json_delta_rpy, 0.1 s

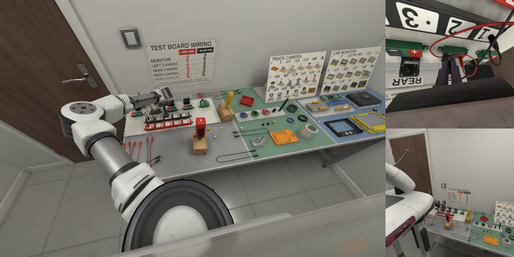R 905 83 65, 54 30 -79, -48 88 1, 8. Base. Head -11 52. Camera 244 -15 654, 60 -12 -79, -20 -98 0

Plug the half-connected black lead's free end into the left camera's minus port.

{"arm": {"position": {"x": -4.0, "y": -1.4, "z": 0.1}, "grip": 0.00}}
